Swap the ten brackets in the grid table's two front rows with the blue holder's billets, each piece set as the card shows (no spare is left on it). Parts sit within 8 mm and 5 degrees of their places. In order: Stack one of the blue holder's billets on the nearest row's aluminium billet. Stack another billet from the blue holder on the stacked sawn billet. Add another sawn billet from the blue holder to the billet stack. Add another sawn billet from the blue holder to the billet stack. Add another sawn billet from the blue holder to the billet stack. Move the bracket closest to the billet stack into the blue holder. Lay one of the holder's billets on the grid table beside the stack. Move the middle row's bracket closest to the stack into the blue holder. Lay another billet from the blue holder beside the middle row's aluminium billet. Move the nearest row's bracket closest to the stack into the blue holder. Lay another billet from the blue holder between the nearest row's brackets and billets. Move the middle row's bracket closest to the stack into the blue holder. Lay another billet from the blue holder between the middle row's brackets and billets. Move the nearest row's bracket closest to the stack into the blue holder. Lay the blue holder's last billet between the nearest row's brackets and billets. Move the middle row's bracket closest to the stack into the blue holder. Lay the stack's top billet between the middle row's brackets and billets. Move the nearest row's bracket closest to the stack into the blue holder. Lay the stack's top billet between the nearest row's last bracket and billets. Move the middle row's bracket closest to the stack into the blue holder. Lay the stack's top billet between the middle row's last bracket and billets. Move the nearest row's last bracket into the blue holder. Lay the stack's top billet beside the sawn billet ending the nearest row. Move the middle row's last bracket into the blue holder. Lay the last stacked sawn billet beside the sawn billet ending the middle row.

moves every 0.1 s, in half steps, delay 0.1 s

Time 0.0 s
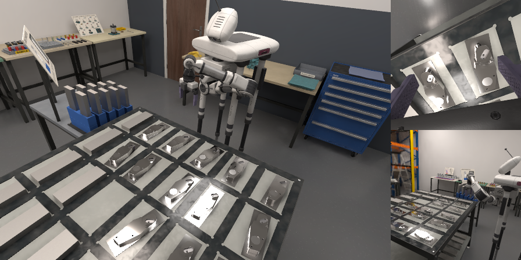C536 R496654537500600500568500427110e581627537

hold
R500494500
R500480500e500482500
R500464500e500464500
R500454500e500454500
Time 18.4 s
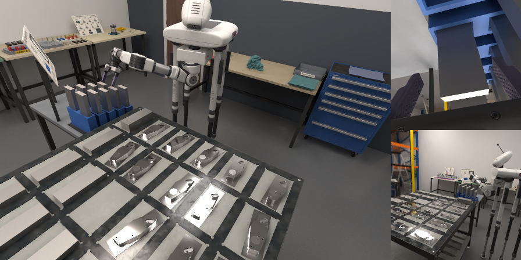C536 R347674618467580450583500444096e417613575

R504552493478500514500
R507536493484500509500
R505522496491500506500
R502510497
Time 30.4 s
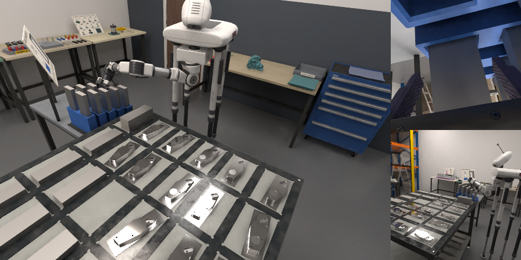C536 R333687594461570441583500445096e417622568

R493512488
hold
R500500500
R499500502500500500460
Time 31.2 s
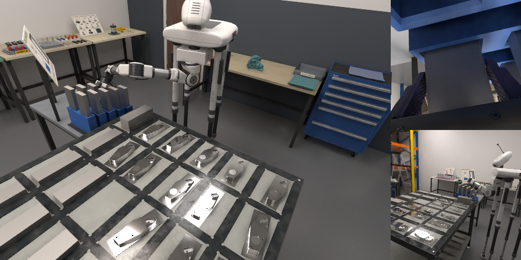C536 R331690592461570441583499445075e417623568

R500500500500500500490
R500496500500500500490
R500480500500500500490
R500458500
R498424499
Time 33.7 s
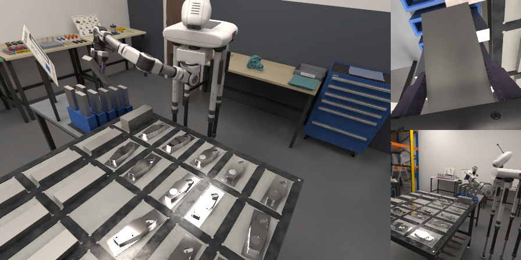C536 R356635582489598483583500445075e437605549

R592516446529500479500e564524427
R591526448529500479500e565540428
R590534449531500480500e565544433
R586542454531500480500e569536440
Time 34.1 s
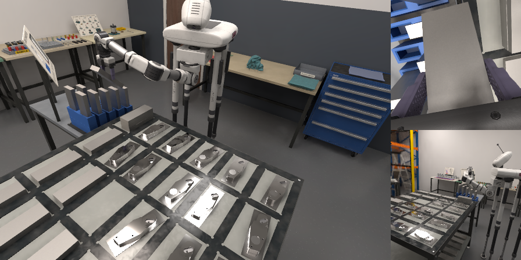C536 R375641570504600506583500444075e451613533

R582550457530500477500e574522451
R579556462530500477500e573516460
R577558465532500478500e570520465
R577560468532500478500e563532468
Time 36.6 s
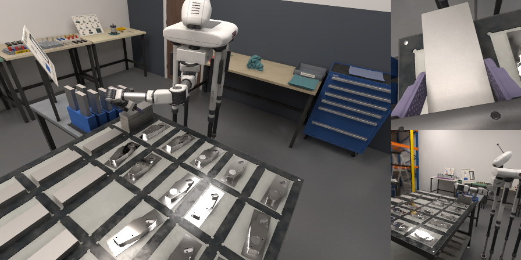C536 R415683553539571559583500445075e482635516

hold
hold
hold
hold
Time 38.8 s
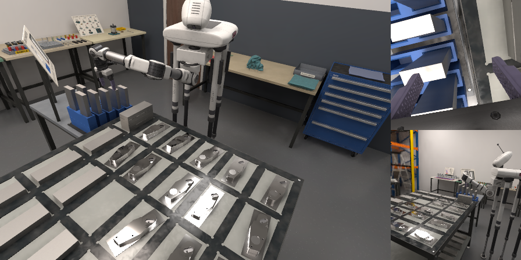C536 R364653570504600505583499444096e444607541

R402500538467500524500e434500562
R403506536467500524500e438498567
R407510534467500524500e440514563
R413518536467500524500e444522561
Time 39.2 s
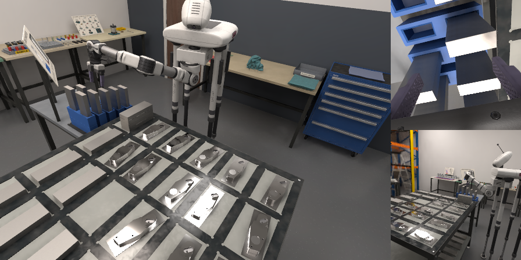C536 R343653578488597481583500444096e430608555

R425532532467500524500
R439544529467500524500
R457560521467500524500
R474570514468500522500
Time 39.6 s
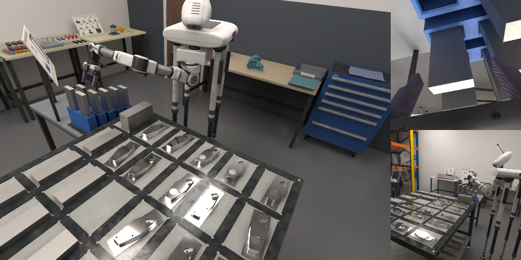C536 R328659585472587458583500445096e422612566

R491570503473500518500
R502560497477500516500
R508542496485500512500
R508526496491500506500
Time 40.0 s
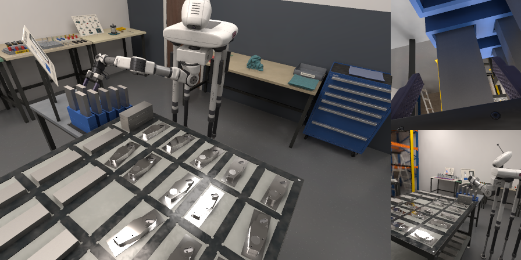C536 R326673585462573443583500445096e420615567

R505514496
hold
R500500500500500500500
hold
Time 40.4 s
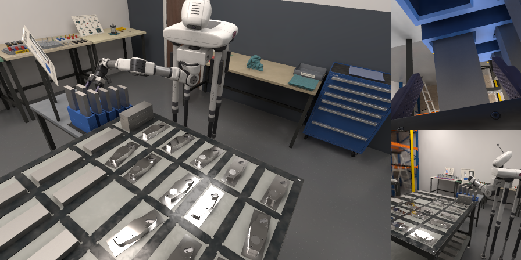C536 R327675585461570441583500445096e420616567

R498502499
R493512488
R486524478
R480536469
R476542467
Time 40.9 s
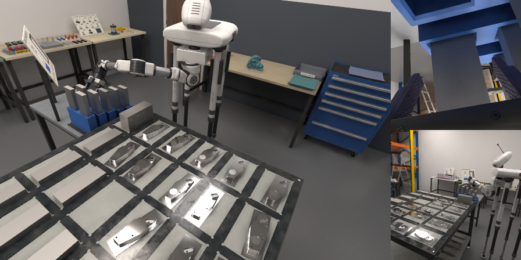C536 R324680581461570441584500445096e419619566

R481536470
R486524478
R492512490
R497504498
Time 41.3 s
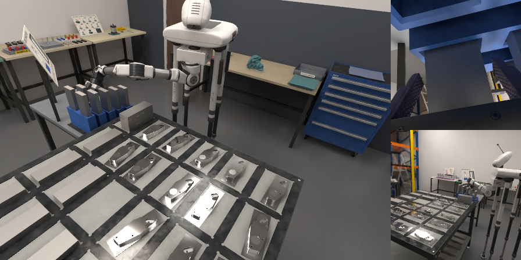C536 R321686576461571441584500445096e418623565

hold
R500500500500500500460
R500500500500500500460
R500500500500500500460
hold
R500500500500500500460
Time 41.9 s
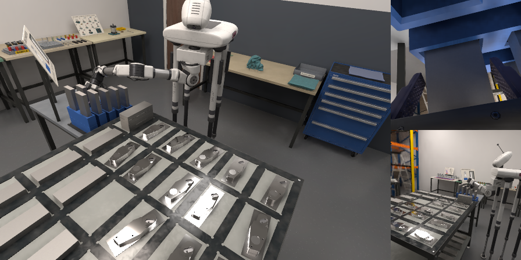C536 R321686576461570441583500445076e418623566

R500500500500500500490
R500496500500500500490
R500480500500500500490
R500458500
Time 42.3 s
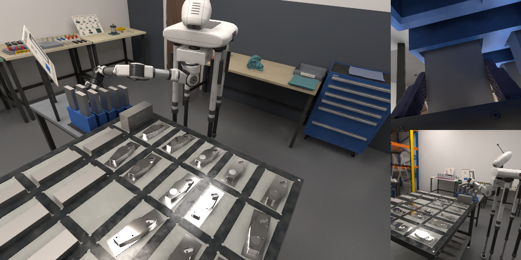C536 R321686576462571441583499445075e418622565

R500424500
R502400504
R502408504496500502500
R502434501
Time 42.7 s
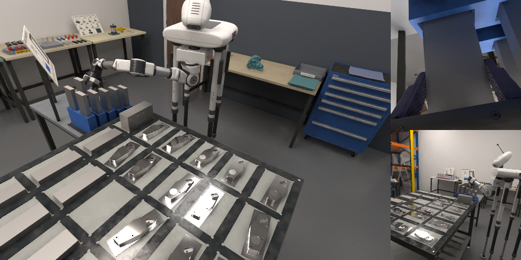C536 R321669576462571441583499445075e420615566

R500466500
R501482498
hold
hold
hold
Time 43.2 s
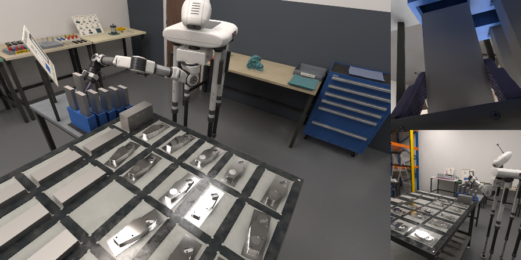C536 R321666576462571441583499445075e421613566

hold
hold
R503492502498500503500
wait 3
R502482501501500498500
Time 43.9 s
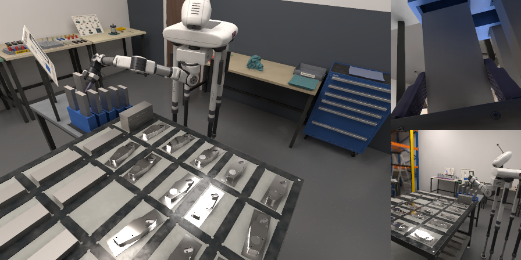C536 R321665576461570440583500445075e421613566

R504470501505500496500
R506448499512500493500e507492493
R507432497517500490500e505502489
R509414494522500486500
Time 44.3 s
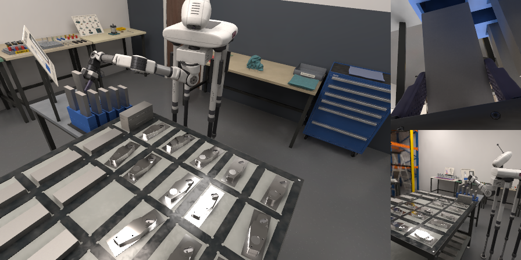C536 R322659576465576446583500445075e422612565

R516406491527500482500
R522402488530500481500
R529412489530500481500
R542430485530500481500
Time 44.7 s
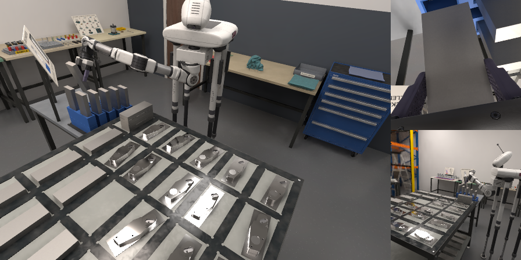C536 R326641573477591465583500444075e423608567

R557448480530500481500
R572470476528500480500
R584488475528500480500
R593508476529500479500
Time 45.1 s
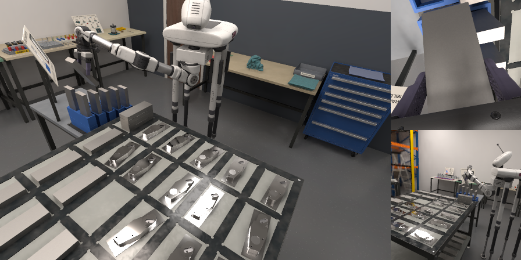C536 R339633570491599488583500444075e428606559

R601522476531500480500e557520415
R604530478531500480500e563528414
R605534477529500479500e564536420
R604538478529500479500e566534427
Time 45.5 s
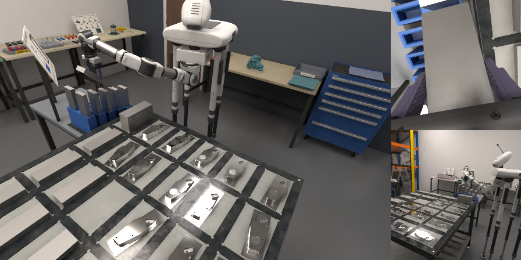C536 R360639565506599511583501444075e441613540

R604544478529500479500e575522435
R601544479528500480500e580516443
R601546479526500479500e577516450
R598546479526500479500e580514457
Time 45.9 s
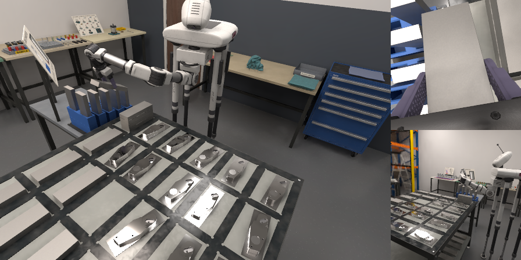C536 R381649560520593531583501444075e458617527

R597548481528500480500e577524460
R596548480527500482500e573520467
R593548481525500481500e569524472
R583540484522500481500e561524478
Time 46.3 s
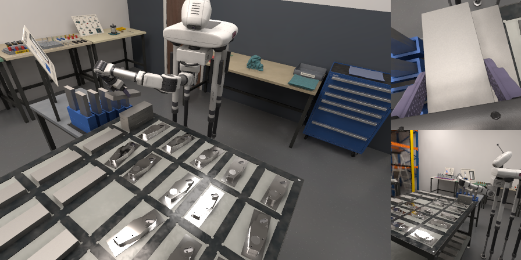C536 R402661556531582548583501444075e474622520

R569532487520500485500e547506488
R547522491514500490500e533498494
R529512496509500494500e519502496
R514502500505500496500e507504497
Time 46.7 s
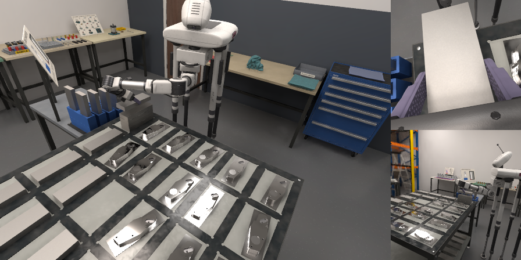C536 R414668553538572558583501445075e482624518

Re500500500
hold
hold
R500510500501500498500
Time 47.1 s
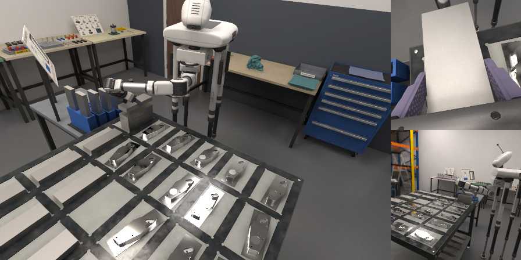C536 R415669553539571559583500445075e483624518

R500524500
R500528500504500498500
R500520500
R500512500
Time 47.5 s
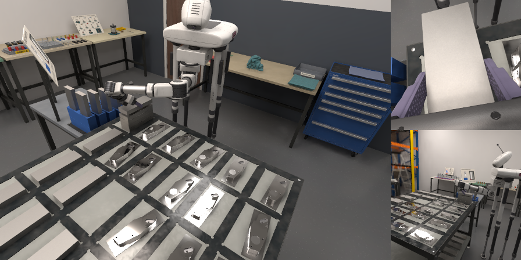C536 R416675553539570560583500445075e482628517

R502510501500500500513
hold
hold
hold
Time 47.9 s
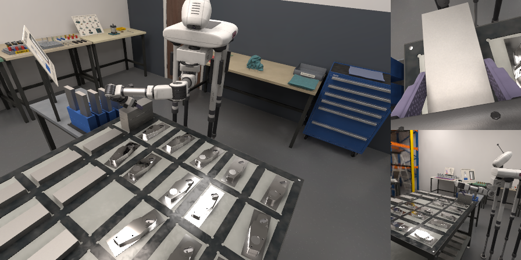C536 R416676553539570560583500445086e482629517

R500502500
hold
hold
hold
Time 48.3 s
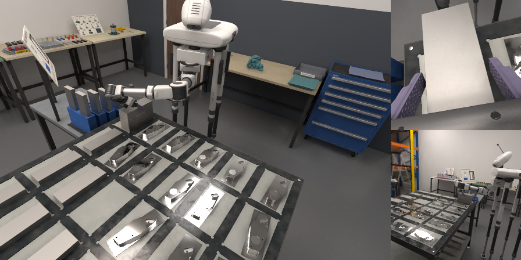C536 R416677553539570560583500445088e482629517

hold
R500490500e501484503
R500476500e502476504
R494456501497500501500e497476505
R485444504495500504500e493472507
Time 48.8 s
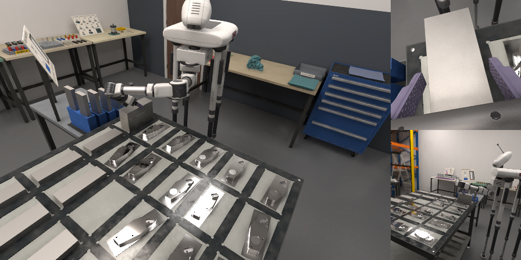C536 R415672553539570559583500445088e482625518

R459450518486500510500e473458515
R433460532478500514508
R414464538473500518500
R405466540469500520500
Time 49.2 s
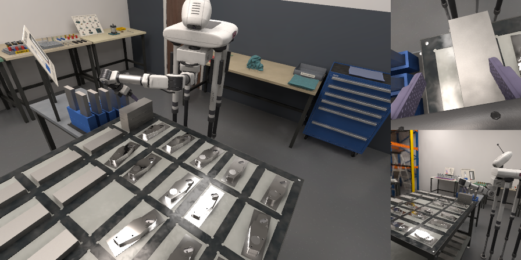C536 R402662559532582548583500445088e473616522

R402470542468500522500e432448543
R399474543468500522500e432454548
R397478542467500524500e427480545
R397484542467500524500e427488547
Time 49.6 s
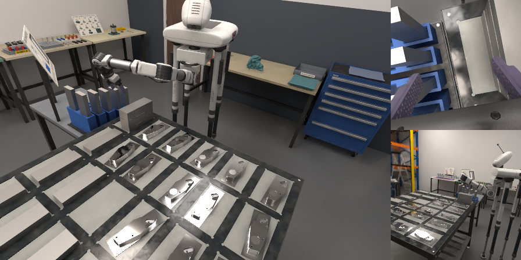C536 R380656568518595526583500444096e457608532

R397490539467500524500e428494550
R398492537467500524500e428500553
R399496535467500524500e429498558
R398500533467498524500e430506561
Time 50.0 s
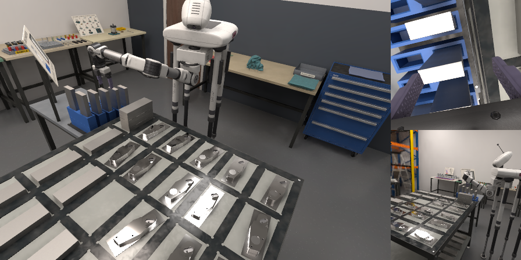C536 R358653576502600502583500444096e441607544

R399502531467498524500e435508565
R403508529467500524500
R409512521467500524500
R412520513467500524500
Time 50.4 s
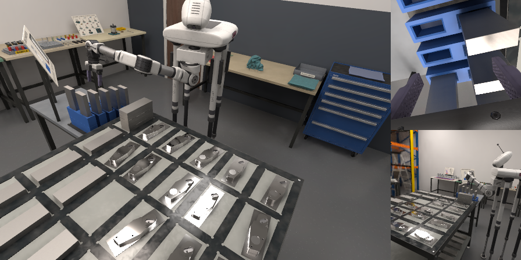C536 R338654582486597479583500445096e428608558

R419530498467500524500
R429540488467502524500
R440548471467502524500
R450552459468500522500
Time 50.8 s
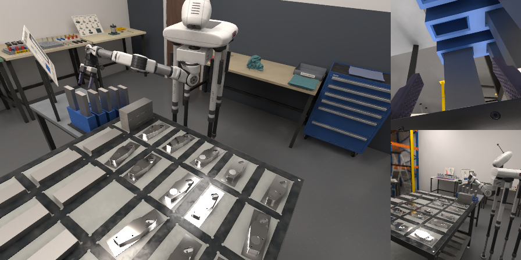C536 R322661579471585456583500444096e421612568

R466552453470500519500
R480544455474500517500
R491530463482500512500
R497520476491500506500
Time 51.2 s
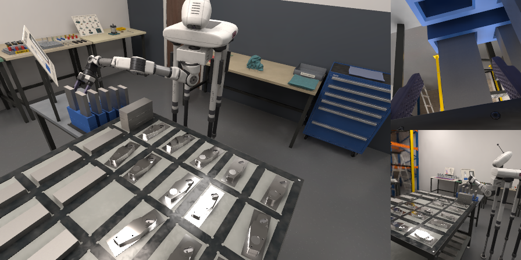C536 R317670570462572442583500445096e420615567

hold
R499504497499500502500
hold
hold
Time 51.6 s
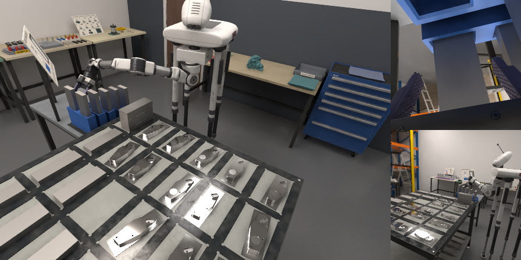C536 R317671569461570441583500445096e420616566

hold
hold
hold
R500502500
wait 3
R492512490
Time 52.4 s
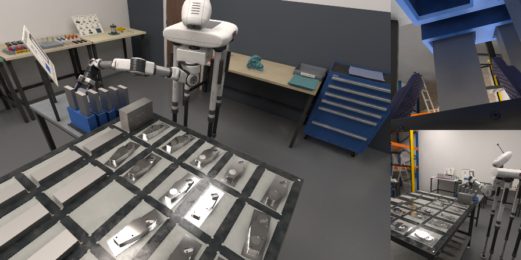C536 R317671569461570441583500445096e420616566

R484526477
R478538468
R476540467
R480534472
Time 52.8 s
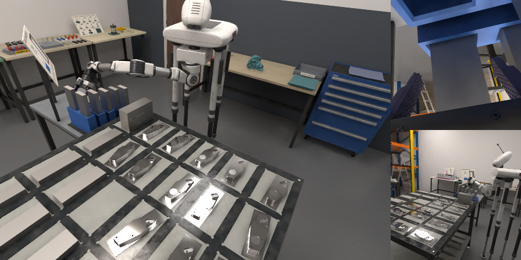C536 R313677564461570441584500445096e418621567

R486524478
R493512488
R498504496
hold
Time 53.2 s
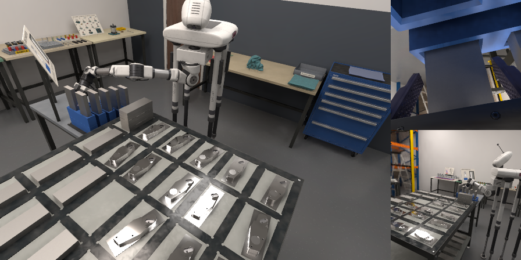C536 R310682560461570441583500445096e417624567

R500500500500500500460
R500500500500500500460
R500500500500500500460
R500500500500500500460
R500500500500500500460
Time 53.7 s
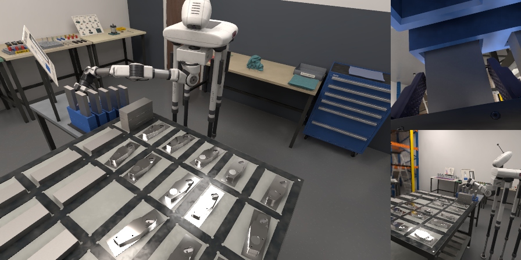C536 R311682560461570441583500445075e417624567

R500500500500500500490
R500496500500500500490
R500480500500500500490
R500458500
R500424500
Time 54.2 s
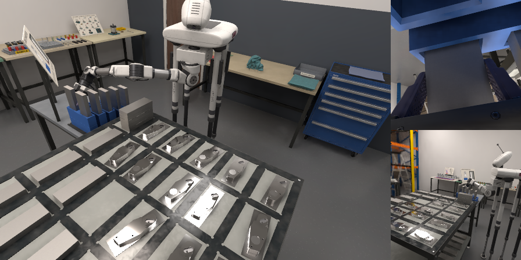C536 R310680560462571441583499445075e417623567

R503398502
R502406504
R501432503
R500464500
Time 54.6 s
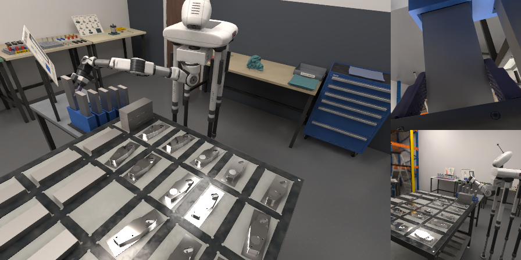C536 R311663560461571441583500445075e419615568

hold
hold
hold
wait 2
R502490504496500502500
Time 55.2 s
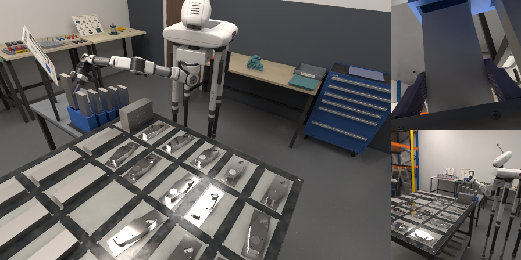C536 R311662560461571441583500445075e419615568

hold
hold
hold
R504482501503500499500
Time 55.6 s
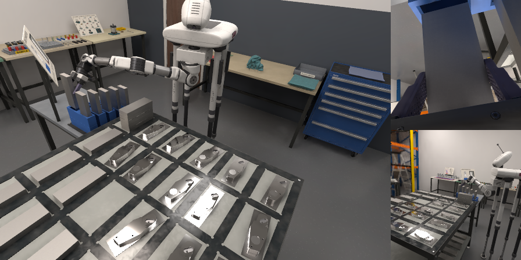C536 R311661560461570440583499445075e419615568

R506468502504500498500
R509446501508500496500
R512430503513500492500
R517408500518500488500
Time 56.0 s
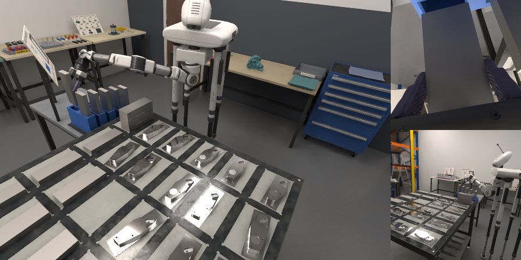C536 R312653560465577446583500445075e420612569

R522398500523500484500
R532392500526500483500
R543402500527500482500
R558424496527500482500
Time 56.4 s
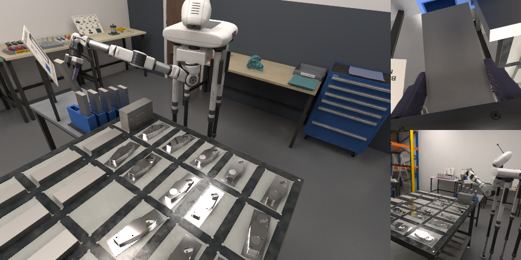C536 R319632560476590464583500444075e419606576

R572452493530500481500
R587480489531500480500
R597500488531500480500
R603518490529500479500
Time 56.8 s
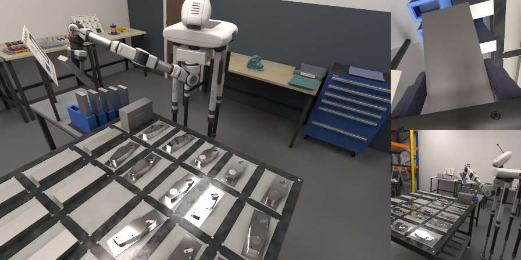C536 R336628559490599487583501444075e427603564

R608526491530498477500
R609532492530500477500
R609536492529500479500
R609540492531500480500
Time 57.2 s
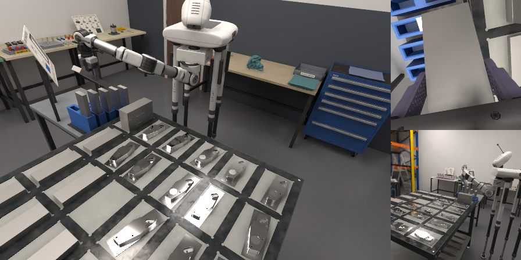C536 R359636557505599509583501444075e441606544

R609540492531500480500
R607540492529500479500
R607540492529500479500e571542442
R607540492529500479500e577524450
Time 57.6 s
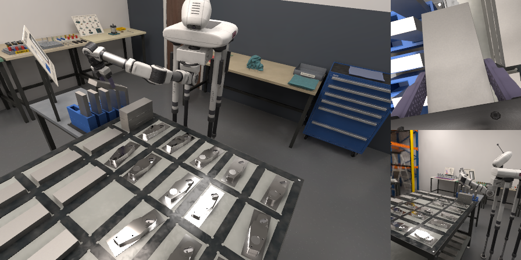C536 R381647555519593531583501445075e456616529

R607540492529500479500e580520457
R605538494529500479500e578512466
R601540493529500479500e575518471
R588532494527500482500e563526475
